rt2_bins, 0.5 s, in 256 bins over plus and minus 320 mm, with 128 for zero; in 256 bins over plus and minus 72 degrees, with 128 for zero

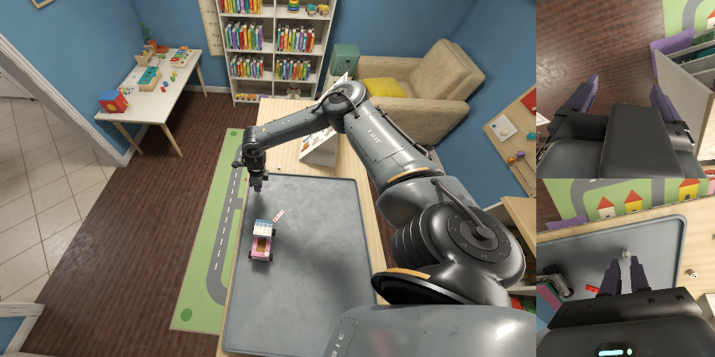R 488 -389 74, 0 0 -100, 50 -87 0, 20. L 207 611 98, 0 0 -100, 0 -100 0, 94. Base. Head -55 58. Camera 200 -57 831, 31 -44 -85, -82 -58 0

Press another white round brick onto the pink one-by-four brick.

0 128 128 123 128 128 128 176 128 128 128 128 128 128 0 128 128 128 128 128
